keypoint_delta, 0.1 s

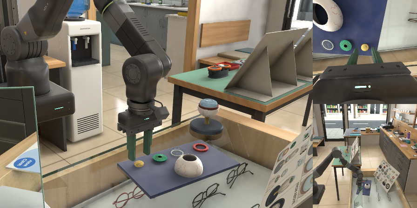R -27 418 749, 0 100 0, -74 0 -67, 40. Camera 1264, 2 35 94, 100 -4 0

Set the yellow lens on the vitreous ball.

R500504500
